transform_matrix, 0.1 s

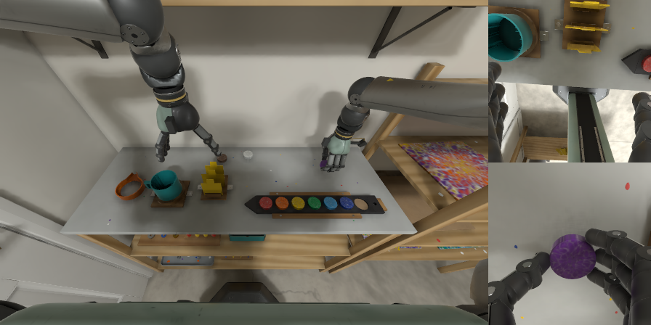R 599 -347 60, 0 0 -100, -100 0 0, 43, tips 0 -28 145, 23 24 145, 0 33 147, -23 25 146. L 462 151 256, 0 0 -100, 0 -100 0, 126, tips 0 76 145, 23 -74 147, 0 -74 147, -23 -74 147. Base. Camera 135 0 568, 68 0 -74, 0 -100 0
right matrix: 0.002 -1.000 -0.001 0.599 -1.000 -0.002 0.004 -0.347 -0.004 0.001 -1.000 0.060; gripper: 0.043; thumb: 0.000 -0.028 0.145; index: 0.023 0.024 0.145; middle: 0.000 0.033 0.147; ring: -0.023 0.025 0.146
left matrix: 1.000 0.000 -0.002 0.462 0.000 -1.000 -0.001 0.151 -0.002 0.001 -1.000 0.256; gripper: 0.126; thumb: 0.000 0.076 0.145; index: 0.023 -0.074 0.147; middle: 0.000 -0.074 0.147; ring: -0.023 -0.074 0.147
base: 0.000 0.000 0.000

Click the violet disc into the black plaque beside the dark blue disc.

right matrix: 0.002 -1.000 -0.006 0.554 -1.000 -0.002 0.004 -0.373 -0.004 0.006 -1.000 0.060; gripper: 0.028; thumb: 0.000 -0.025 0.144; index: 0.023 0.026 0.146; middle: 0.000 0.026 0.146
left matrix: 1.000 0.000 -0.002 0.461 0.000 -1.000 0.000 0.150 -0.002 0.000 -1.000 0.256
